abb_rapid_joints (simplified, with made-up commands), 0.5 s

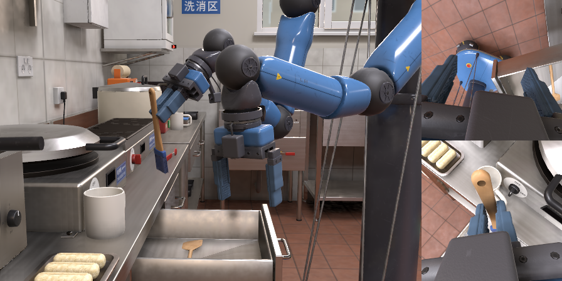R joints -6 13 124 -11 -92 -4, 595 -208 400, 70 -12 -70, 1 -98 19, 16. L joints -13 42 63 0 -112 25, 627 94 279, -12 3 -99, 20 -98 -5, 94. Torso joints 685. Camera 1223 635 493, -67 -72 -14, -73 68 0
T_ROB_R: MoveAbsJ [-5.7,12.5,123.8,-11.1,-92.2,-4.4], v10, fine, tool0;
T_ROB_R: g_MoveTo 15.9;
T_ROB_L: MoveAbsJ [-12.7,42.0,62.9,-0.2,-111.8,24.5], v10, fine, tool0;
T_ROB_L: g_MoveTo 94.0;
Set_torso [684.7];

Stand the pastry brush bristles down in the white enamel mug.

T_ROB_R: MoveAbsJ [-3.8,19.7,106.1,-13.2,-68.8,10.7], v300, fine, tool0;
T_ROB_R: g_MoveTo 0.3;
T_ROB_L: MoveAbsJ [-12.7,41.9,63.1,-0.2,-111.8,24.5], v10, fine, tool0;
